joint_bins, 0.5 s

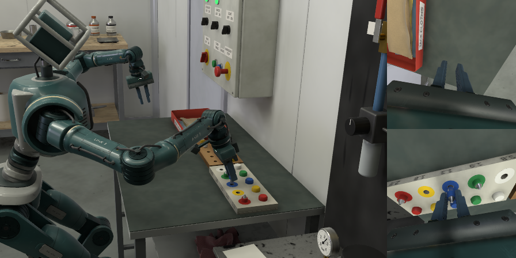R joints 75 47 -66 85 67 -86 34, 590 -293 55, 33 0 -94, -1 100 -1, 18. L joints 118 76 -100 119 -84 93 -46, 402 333 143, 21 0 -98, -98 0 -21, 20. Torso joints 246. Base. Camera 138 -1499 679, 24 91 -34, 97 -25 1

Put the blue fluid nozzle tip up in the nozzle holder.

125 128 127 127 126 132 128 35 128 128 128 128 128 128 128 47 128 128 128 128
